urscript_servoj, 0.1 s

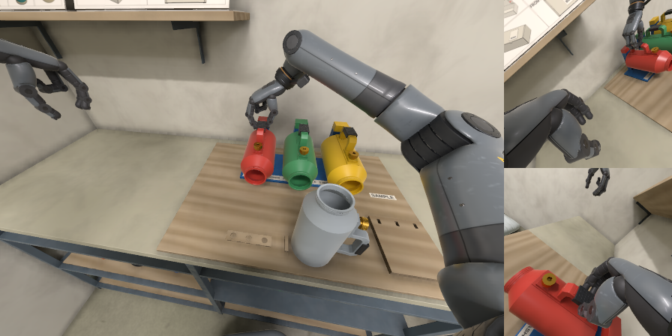R joints 86 51 -56 75 113 -77 -33, 653 -83 222, -1 1 -100, 22 97 1, 23, tips 15 26 123, 25 65 124, 6 66 124, -14 43 56. L joints 53 91 -13 102 103 -87 6, 540 364 338, 0 0 -100, -91 42 0, 39, tips 17 -19 123, 26 -74 124, 6 -75 124, -13 -40 67. Torso joints 545. Base. Head -5 41. Camera 134 -7 487, 75 -6 -66, -9 -100 0
servoj([1.5064, 0.8856, -0.9820, 1.3035, 1.9695, -1.3478, -0.5751]) # right
rq_move(194) # right
set_thumb([0.015, 0.026, 0.123]) # right
set_index([0.025, 0.065, 0.124]) # right
set_middle([0.006, 0.066, 0.124]) # right
set_ring([-0.014, 0.043, 0.056]) # right
servoj([0.9219, 1.5950, -0.2263, 1.7717, 1.8003, -1.5250, 0.1000]) # left
rq_move(151) # left
set_thumb([0.017, -0.019, 0.123]) # left
set_index([0.026, -0.074, 0.124]) # left
set_middle([0.006, -0.075, 0.124]) # left
set_ring([-0.013, -0.040, 0.067]) # left
set_torso([0.545])
set_base([0.000, 0.000, 0.0000])
set_head([-0.0860, 0.7207])

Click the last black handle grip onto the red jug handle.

servoj([1.5081, 0.8829, -0.9825, 1.2996, 1.9689, -1.3501, -0.5760]) # right
rq_move(191) # right
set_index([0.025, 0.066, 0.124]) # right
set_middle([0.006, 0.067, 0.124]) # right
set_ring([-0.013, 0.042, 0.057]) # right
set_thumb([0.016, -0.019, 0.123]) # left
set_middle([0.006, -0.074, 0.124]) # left
set_ring([-0.013, -0.040, 0.066]) # left
set_base([0.000, 0.000, 0.0001])
set_head([-0.0845, 0.7209])
